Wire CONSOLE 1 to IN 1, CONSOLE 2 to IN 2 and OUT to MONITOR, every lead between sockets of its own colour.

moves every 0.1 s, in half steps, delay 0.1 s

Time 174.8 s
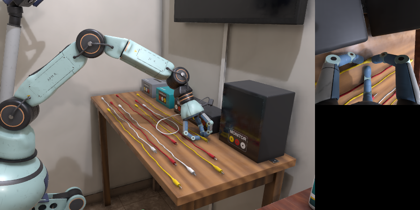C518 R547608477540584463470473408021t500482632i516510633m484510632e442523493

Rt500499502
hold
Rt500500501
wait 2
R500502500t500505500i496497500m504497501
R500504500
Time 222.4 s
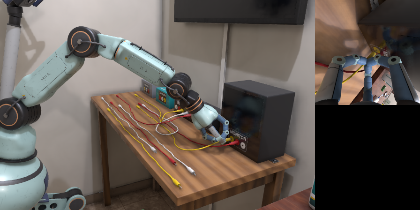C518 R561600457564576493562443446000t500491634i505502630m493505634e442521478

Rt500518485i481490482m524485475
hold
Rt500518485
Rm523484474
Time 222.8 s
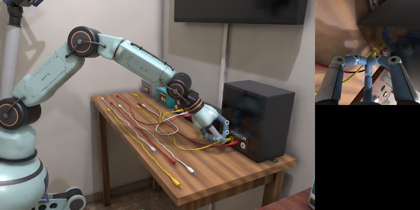C518 R561600457565576493562442446000t500491633i505502631m494506635e442521478

Rt500518485
Rt500516487i483491484m521485477
Ri483491485m521485478
R504502502504498493500i483491484m521485477
R505502503505498485500
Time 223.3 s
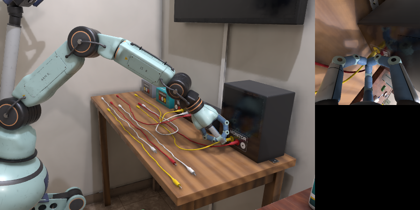C518 R561600457565576493561442446000t500491633i505503631m494507635e442521478

R508502502506500483500t500518485i481489481m523483474
R508502502504502484500t500520483i479488478m525482470
R512500504t500521481i477487475m527481467
R514500507m527481466
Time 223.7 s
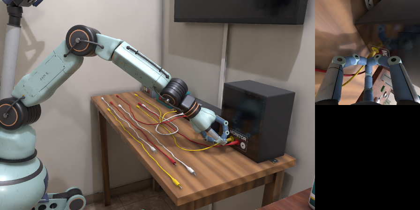C518 R562601456573568496554438444000t500491633i505503631m494507635e441520478

R518500509
R521502511
R523502512
R524502510t500522481
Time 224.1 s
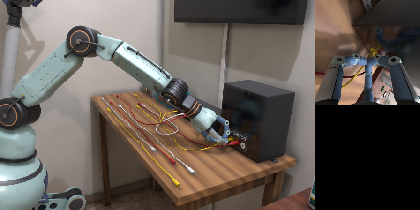C518 R563601457573568495554438444000t500491633i505503630m494507635e441521478

R524504510
R501502498
R501502498
hold
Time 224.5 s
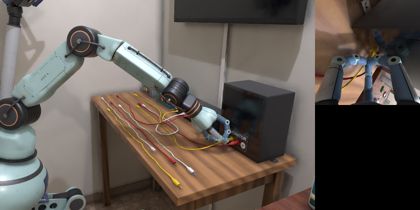C518 R563601458573568496554438444000t500491633i505503631m494507635e441521478

hold
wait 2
R500500500
hold
hold
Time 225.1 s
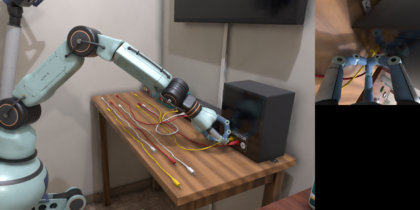C518 R563601458573568496554438444000t500491633i505503631m494507636e441520478

hold
R501500498t500520483i478488477m526481468
Rt500511489i488493487m516487480
R502500496t500497498i503502499m499497493
Rt500490500i511507502m490502497
Ri512508503m488503498
R500500500t500492501
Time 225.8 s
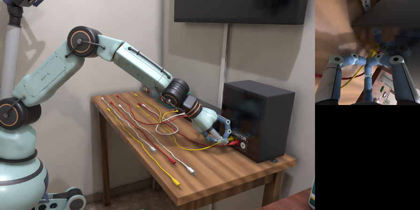C518 R563601457573568496554438444009t500486632i510506631m490507631e442521478

Rt500497500i504503501m496502501
Ri503502501
R498500499i504502502
R493500496
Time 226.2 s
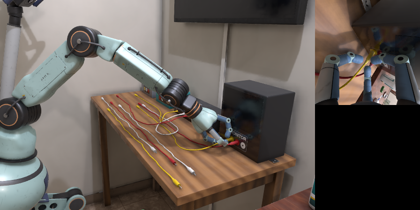C518 R563601457574568496554438444021t500480633i514509631m484510632e442521478

R487498494
R482492491i501500500
R477480488i499500500
R471462486
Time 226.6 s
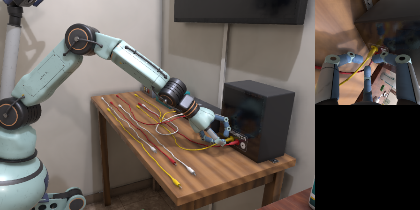C518 R560599456574568496554437444023t500480633i518510633m484510633e440519478

R467452481504506502500
R458458472508524506500i499499500
R457470465511538510500
R463486466511546510500
